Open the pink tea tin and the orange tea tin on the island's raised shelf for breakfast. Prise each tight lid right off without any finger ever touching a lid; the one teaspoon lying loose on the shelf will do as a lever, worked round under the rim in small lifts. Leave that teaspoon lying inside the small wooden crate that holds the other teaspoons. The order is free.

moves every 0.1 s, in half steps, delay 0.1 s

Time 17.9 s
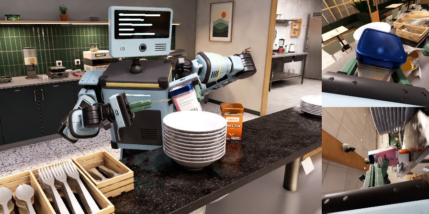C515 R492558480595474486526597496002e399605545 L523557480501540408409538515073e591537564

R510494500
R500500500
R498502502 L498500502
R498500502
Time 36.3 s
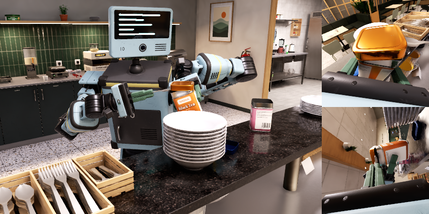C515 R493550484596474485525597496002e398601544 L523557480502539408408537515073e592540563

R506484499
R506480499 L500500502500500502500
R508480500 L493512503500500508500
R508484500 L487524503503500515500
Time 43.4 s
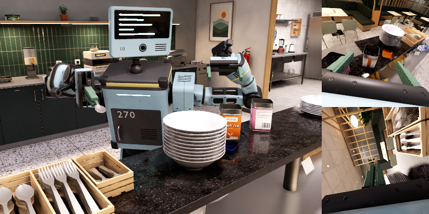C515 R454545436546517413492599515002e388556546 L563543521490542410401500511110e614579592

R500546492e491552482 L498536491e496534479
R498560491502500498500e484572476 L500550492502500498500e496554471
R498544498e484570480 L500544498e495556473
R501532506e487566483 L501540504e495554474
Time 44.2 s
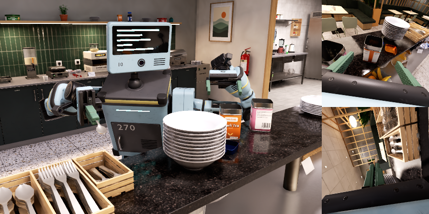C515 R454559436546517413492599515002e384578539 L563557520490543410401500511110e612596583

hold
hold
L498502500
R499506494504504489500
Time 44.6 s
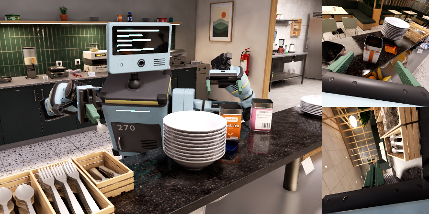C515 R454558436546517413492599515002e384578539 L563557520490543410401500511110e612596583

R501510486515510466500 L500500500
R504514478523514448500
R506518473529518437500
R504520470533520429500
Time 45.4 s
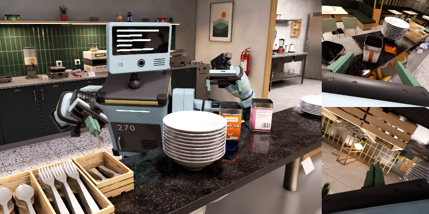C515 R456565425537517409575552540002e399588536 L563557520490543410401500511110e612596583

R504522472531522429500
R506524471527518438500
R508530469520512455500
R511536468512508474500
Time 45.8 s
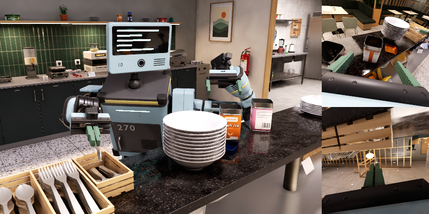C515 R457570420533520408593509535002e407588535 L563557520490543410401500511110e612596583

R510540469506504489500
R509534475
R505518487
hold
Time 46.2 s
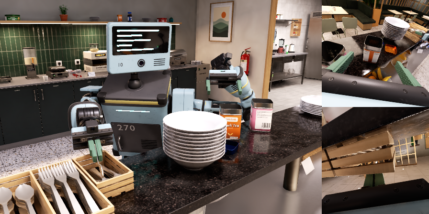C515 R459578414532521408594500533002e420583537 L563557520490543410401500511110e612596583

hold
R498502500
hold
hold
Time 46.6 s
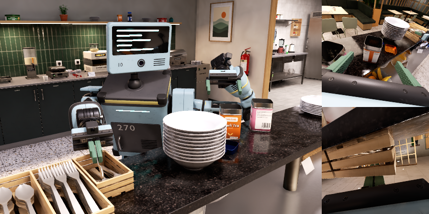C515 R459578414532521408594500533002e422582538 L563557520490543410401500511110e612596583

R500502500
R498508500
R498512500
R500512500
R500512500
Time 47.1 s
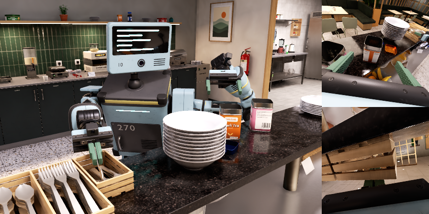C515 R459580414532521408594500533002e420584537 L563557520490543410401500511110e612596583

R502512500
R500510500
R500512500
R500500500
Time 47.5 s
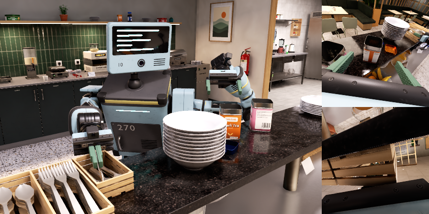C515 R459582414532521408594500533002e418587536 L563557520490543410401500511110e612596583

hold
hold
hold
R498500500
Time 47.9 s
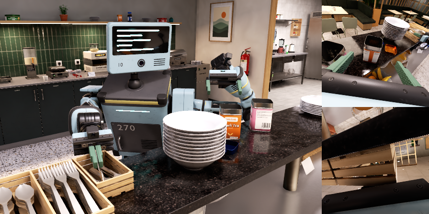C515 R459582414532521408594500533002e419586536 L563557520490543410401500511110e612596583

hold
hold
R500496500
R500492500500500500516
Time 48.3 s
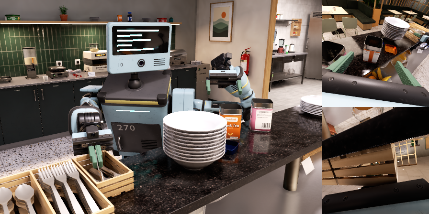C515 R459581414532521408594500533002e419586536 L563557520490543410401500511110e612596583

hold
R500496500
hold
R500496500500500500512
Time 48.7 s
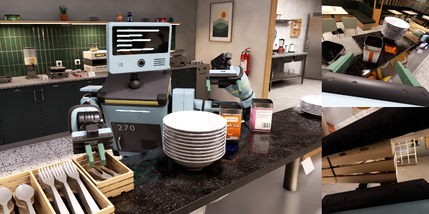C515 R459580414532521408594500533018e419585537 L563557520490543410401500511110e612596583

R500482502
R499464506
R496450518
R490444529
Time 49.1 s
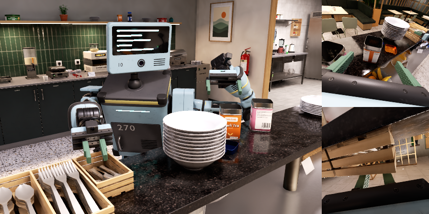C515 R459576414532521408594500533030e420582537 L563557520490543410401500511110e612596583

R483452541
R481462551
R478470559
R475472570
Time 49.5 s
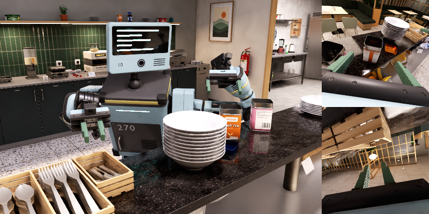C515 R455565424532521408594500533030e402588535 L563557520490543410401500511110e612596583

R474478574
R479486563
R485492542
R494498519
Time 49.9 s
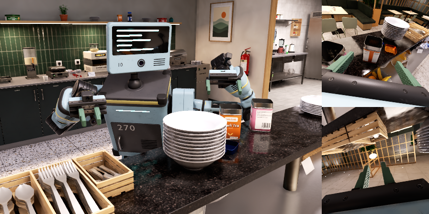C515 R450560438532520407595500533030e391592536 L563557521490543410401500511110e612596583

hold
hold
hold
hold
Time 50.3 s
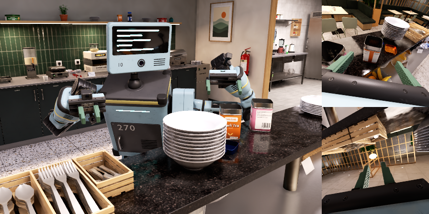C515 R449560440532521408594500533030e389593537 L563557520490543410401500511110e612596583

hold
hold
R500500500
hold
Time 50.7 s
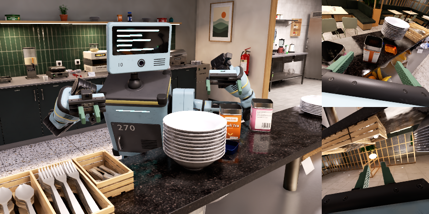C515 R450560440532521408594500533030e389593537 L563557520490543410401500511110e612596583

hold
hold
hold
hold
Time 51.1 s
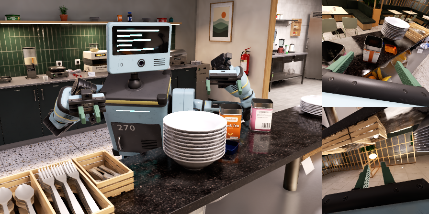C515 R450560440532521408594500533030e389593537 L563557520490543410401500511110e612596583

done
